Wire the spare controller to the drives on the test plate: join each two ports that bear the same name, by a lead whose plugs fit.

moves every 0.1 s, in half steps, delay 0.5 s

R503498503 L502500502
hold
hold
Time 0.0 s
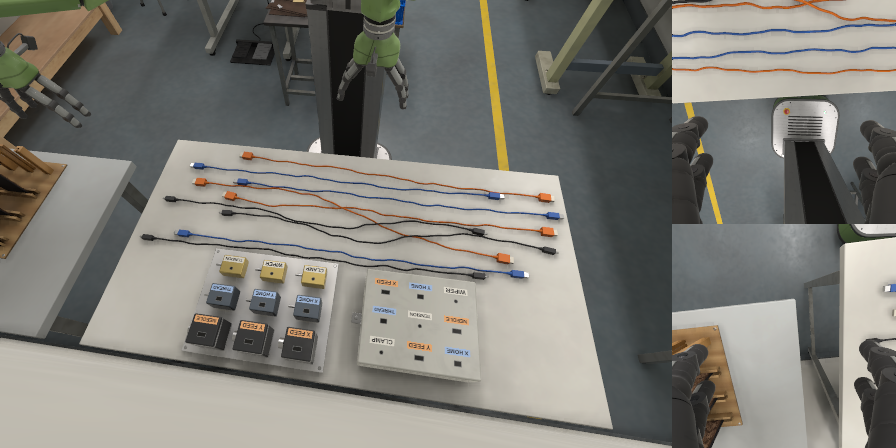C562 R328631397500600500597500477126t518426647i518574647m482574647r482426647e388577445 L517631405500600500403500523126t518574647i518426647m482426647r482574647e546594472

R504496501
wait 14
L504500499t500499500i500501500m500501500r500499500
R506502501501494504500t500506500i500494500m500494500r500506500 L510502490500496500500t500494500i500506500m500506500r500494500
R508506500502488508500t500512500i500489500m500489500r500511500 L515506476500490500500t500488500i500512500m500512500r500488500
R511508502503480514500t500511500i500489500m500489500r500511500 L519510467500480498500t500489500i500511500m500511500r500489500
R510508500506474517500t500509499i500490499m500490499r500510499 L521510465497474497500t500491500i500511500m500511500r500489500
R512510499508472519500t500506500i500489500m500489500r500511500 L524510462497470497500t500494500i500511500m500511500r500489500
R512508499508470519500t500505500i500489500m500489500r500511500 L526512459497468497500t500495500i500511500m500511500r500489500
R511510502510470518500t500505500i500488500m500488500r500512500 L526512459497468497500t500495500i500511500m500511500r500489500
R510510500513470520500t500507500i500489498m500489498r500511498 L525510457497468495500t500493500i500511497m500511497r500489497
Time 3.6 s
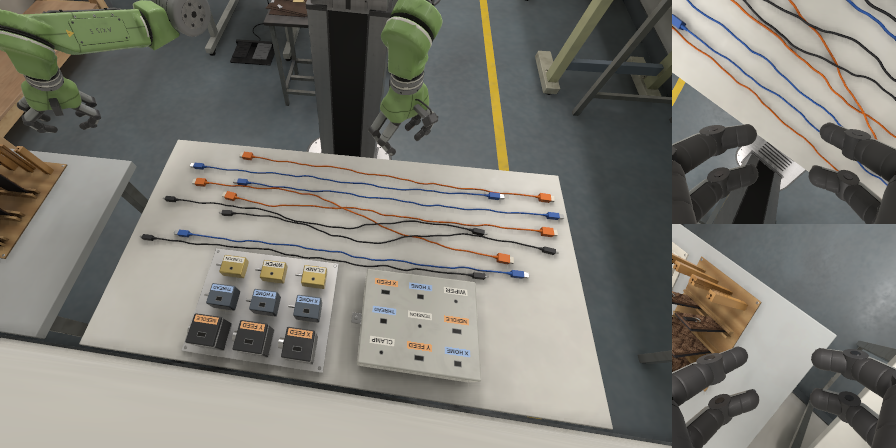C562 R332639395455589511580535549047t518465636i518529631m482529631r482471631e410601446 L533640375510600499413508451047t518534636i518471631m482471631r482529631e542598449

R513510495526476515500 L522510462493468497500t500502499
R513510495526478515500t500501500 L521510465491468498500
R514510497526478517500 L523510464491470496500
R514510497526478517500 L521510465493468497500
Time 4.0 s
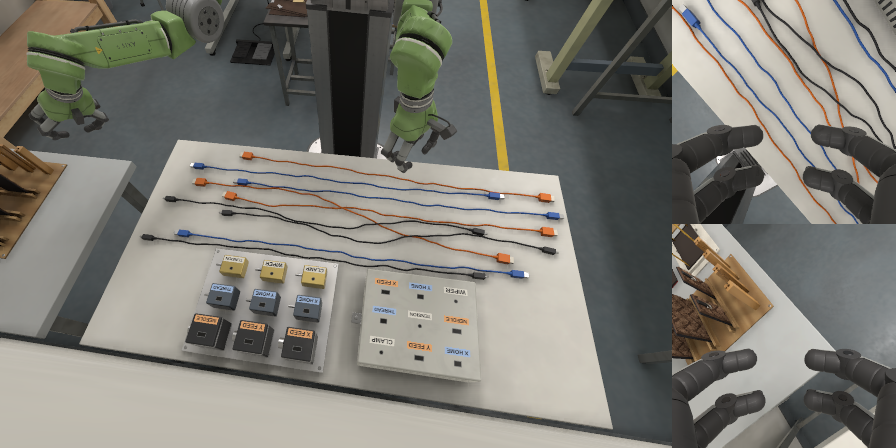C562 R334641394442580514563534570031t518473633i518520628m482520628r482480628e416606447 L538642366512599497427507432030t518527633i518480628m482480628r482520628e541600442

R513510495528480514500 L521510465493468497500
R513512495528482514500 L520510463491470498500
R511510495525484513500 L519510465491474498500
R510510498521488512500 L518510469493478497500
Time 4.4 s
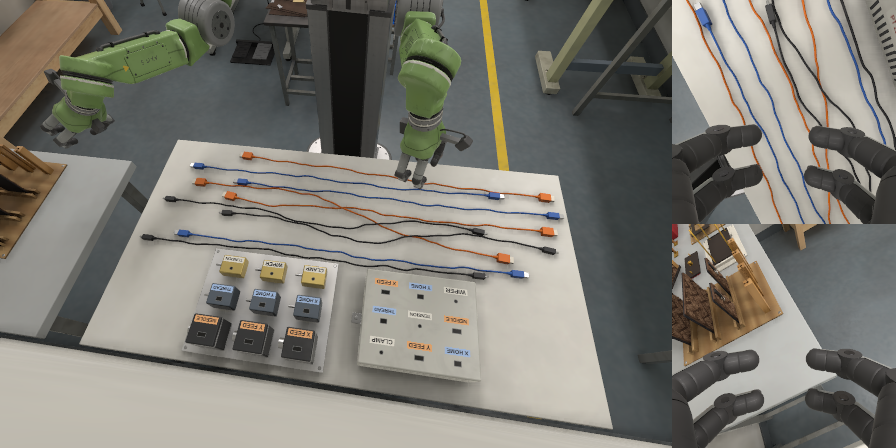C562 R337643392429569517544524586035t518474631i518525631m482525631r482475631e422610448 L543645357516599497449505414035t518526631i518475631m482475631r482526631e542602433

R510506498516492509500 L515508474
R508506500510494506500 L511506477498496500500
R508506500505496503500 L507502486
R507506503 L505500493
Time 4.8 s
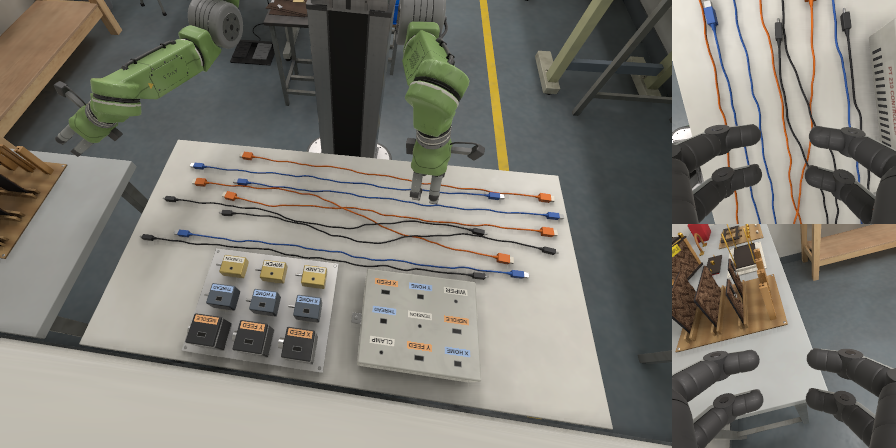C562 R339645391420557519529509595035t518474631i518526631m482526631r482474631e426611448 L548648348519598496470502405036t518526630i518474631m482474631r482526631e542602426

hold
R502500502
hold
R500498502
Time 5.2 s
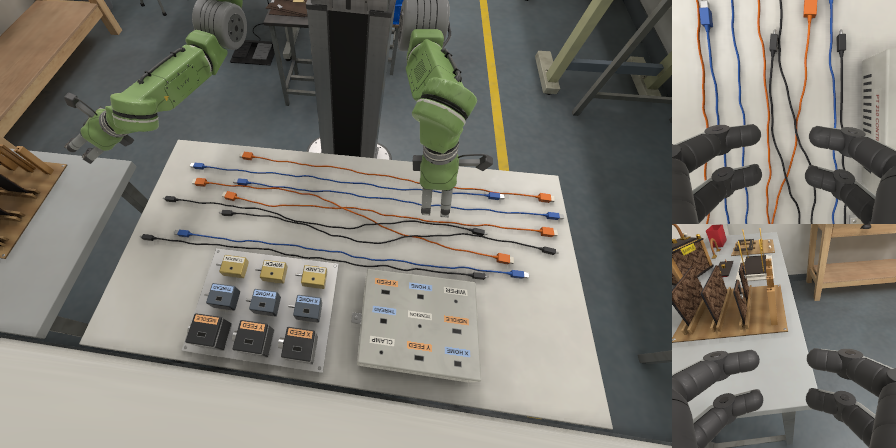C562 R340647390416550520523501597035t518474631i518526631m482526631r482474631e427611448 L550650343520598496478500403036t518526630i518474631m482474631r482526631e543601422

hold
hold
R501496504 L503498503
R501496506
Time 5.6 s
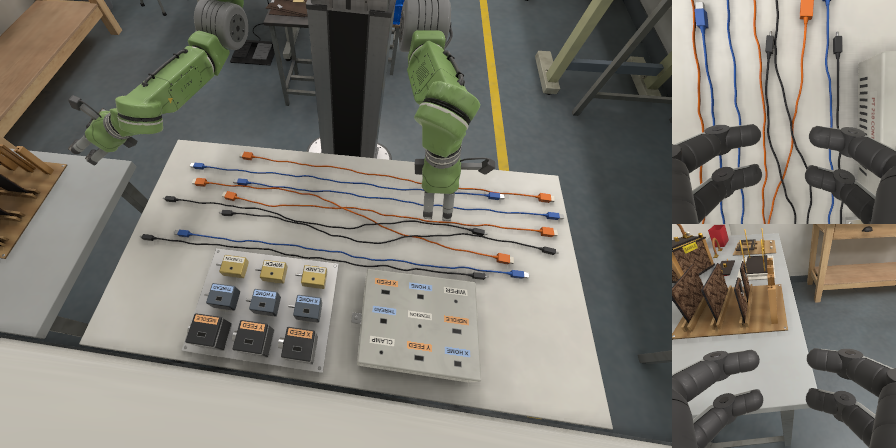C562 R341648390415550519522500597035t518474631i518526631m482526631r482474631e428612448 L551650341520598495478500403036t518526630i518474631m482474631r482526631e543601421

L501498504
hold
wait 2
B503502501
B511508504
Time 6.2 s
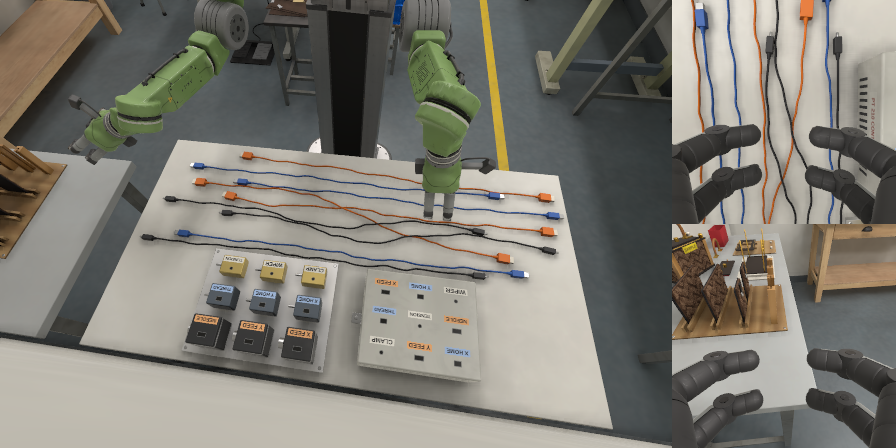C562 R341648390415550519522500597035t518474631i518526631m482526631r482474631e428612448 L551650342520598495478500403036t518526630i518474631m482474631r482526631e543601421

B522517508
B531526512
B539532515
B543535516
L506502499500500500500 B542534516
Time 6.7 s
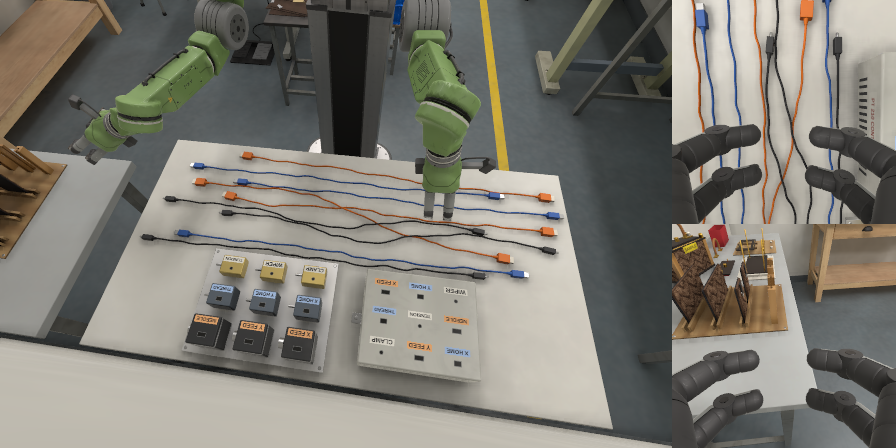C562 R341647390415550519522500598035t518474631i518526631m482526631r482474631e428612448 L551649341520598495478500402036t518526630i518474631m482474631r482526631e543601421

B537530514
B531524512
B521517508
B509508504
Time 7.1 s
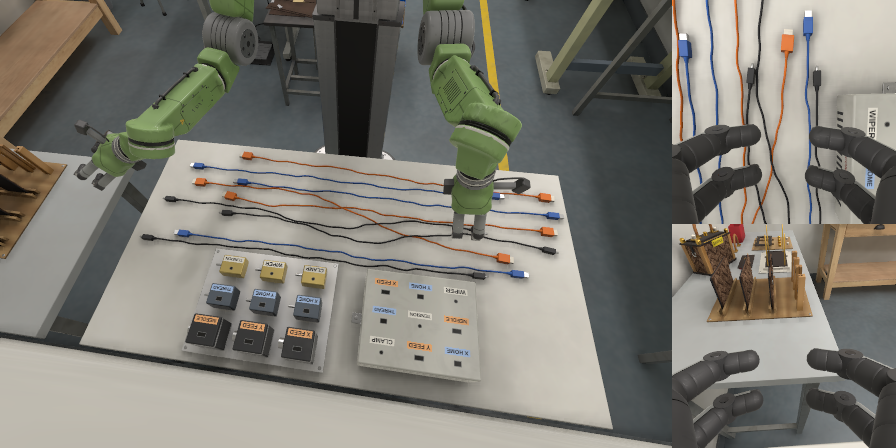C562 R356648363414550515518500598035t518474631i518526631m482526631r482474631e440612424 L568650324520598496482500402036t518526630i518474631m482474631r482526631e556601402

hold
hold
hold
hold
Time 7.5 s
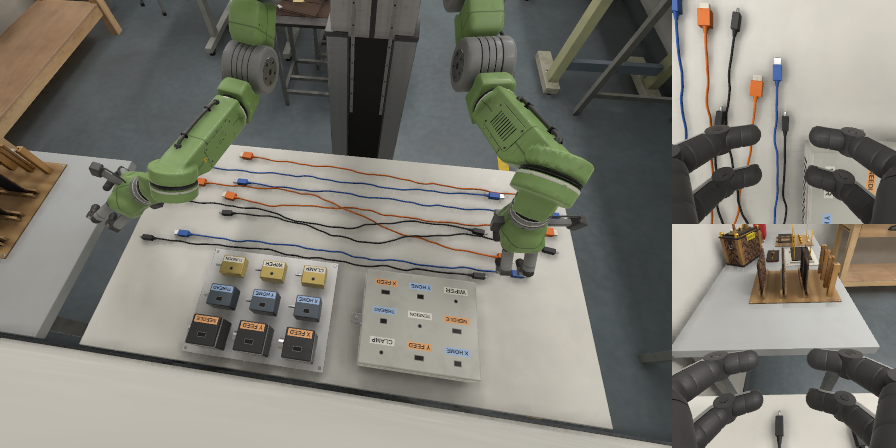C562 R369647341414549513514500599035t518474631i518526631m482526631r482474631e451612407 L583650310520598497486500401036t518526630i518474631m482474631r482526631e567601390

hold
hold
hold
hold
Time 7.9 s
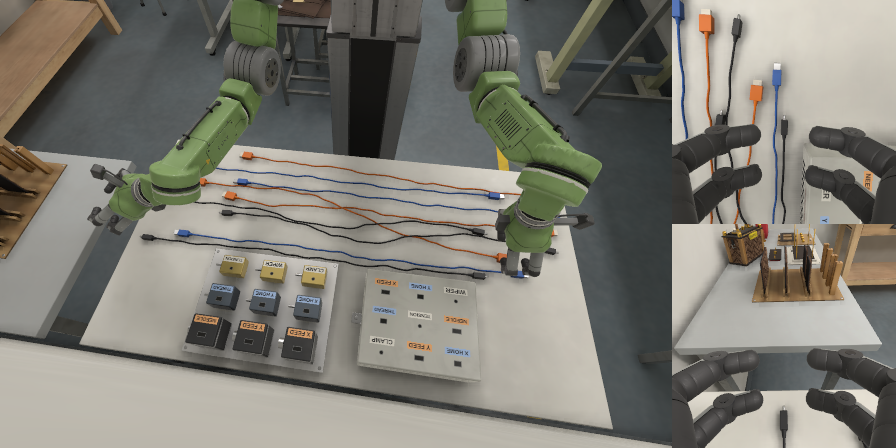C562 R369647343414550512514500599035t518474631i518526631m482526631r482474631e451612407 L582649312520598496486499401036t518526630i518474631m482474631r482526631e568601390

hold
hold
R500504502e499502494 L500504502e499504494
R502518500e499516494 L500520500e499518494
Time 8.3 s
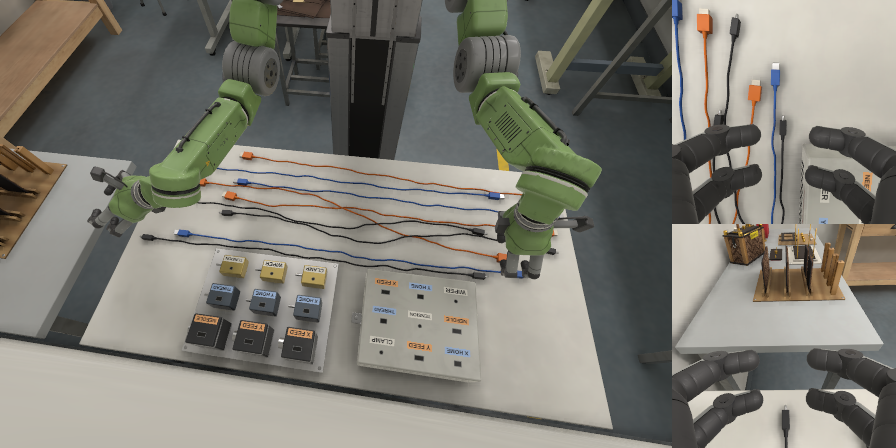C562 R369648341414549512514500599035t518474631i518526631m482526631r482474631e451612406 L583650310520598497486500401036t518526630i518474631m482474631r482526631e568601389

R502534500e499532496 L500534500e499534496
R500544502e499540496 L500546502e500542498
R500552502e499540496 L500552502e500546498
R500548502e499540496 L501548504e500544498
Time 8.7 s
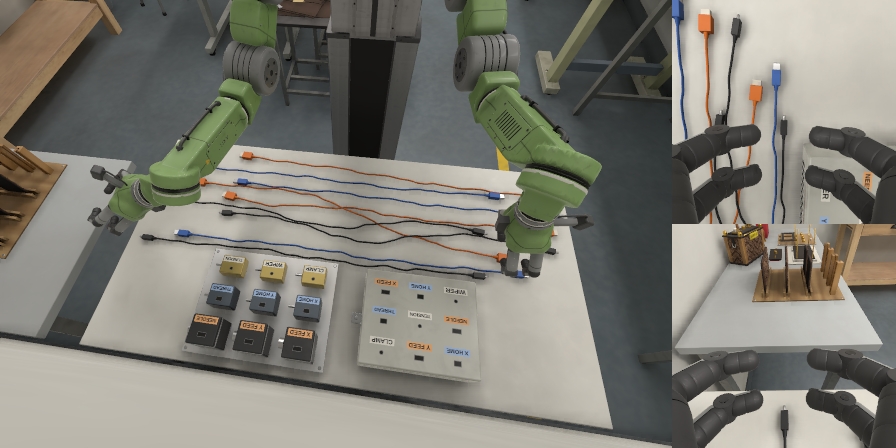C562 R369647342414550512514500599035t518474631i518526631m482526631r482474631e451612406 L582650311520598497486500401036t518526630i518474631m482474631r482526631e568601389

R500542502e499540496 L500542502e499542496
R501540504e499540496 L501542504e499542496
R501540504e500540498 L500538502e499542496
R500540502e499540496 L500540502e499540496
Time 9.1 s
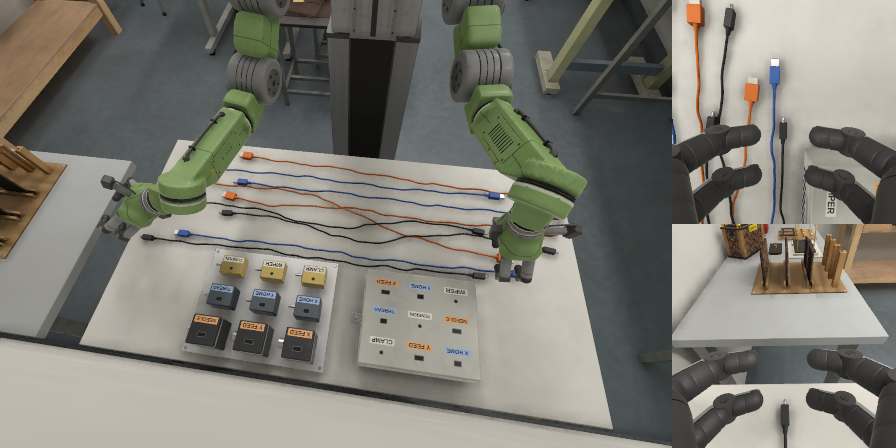C562 R369656341414550512514500599035t518474631i518526631m482526631r482474631e451618406 L583658311520598497486500401036t518526630i518474631m482474631r482526631e568607389

R500540502e499540496 L500542502e499540496
R500536502e499540496 L501538504e499540496
R500524502e500536498 L500522502e501534496
hold
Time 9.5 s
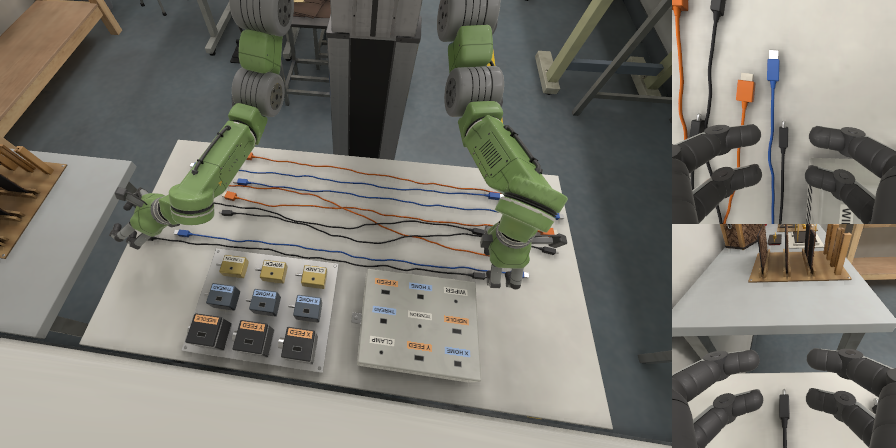C562 R369667342414550512514500599035t518474631i518526631m482526631r482474631e451630406 L582669311520598497486500401036t518526630i518474631m482474631r482526631e568619389

hold
hold
hold
hold
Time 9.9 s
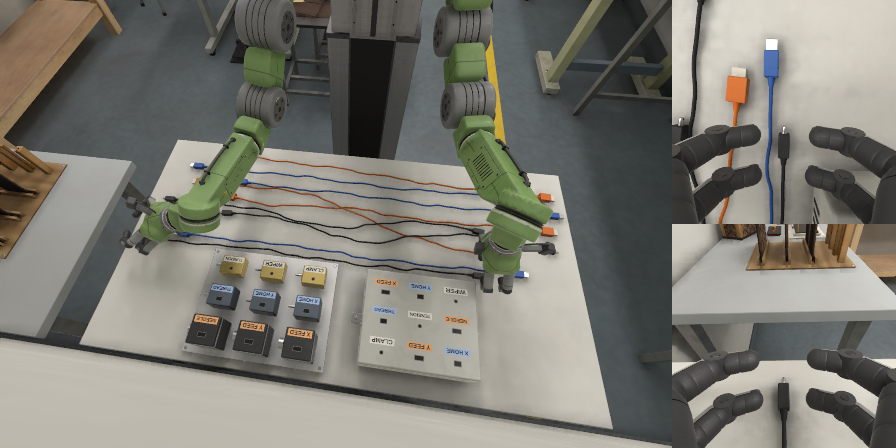C562 R369675341414550512514500599035t518474631i518526631m482526631r482474631e451637406 L583677311520598497486500401036t518526630i518474631m482474631r482526631e568626389

Lm500511505r500489505
hold
Lm500511504r500489504
Lm500511503r500489503
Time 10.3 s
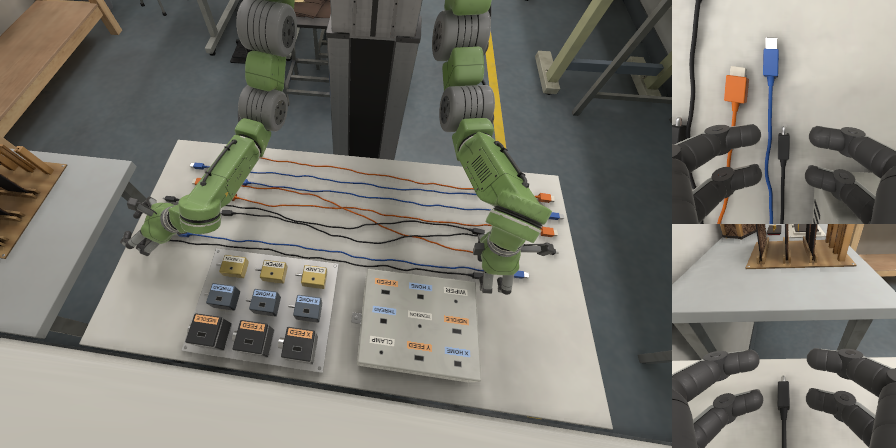C562 R369675342414550512514500599035t518474631i518526631m482526631r482474631e451639406 L582677311520598497486500401036t518526630i518474631m482474631r482526631e568628389

Lm500508504r500492504
Lm500504504r500496504
Lm500498505r500502505
Lm500495506r500505506
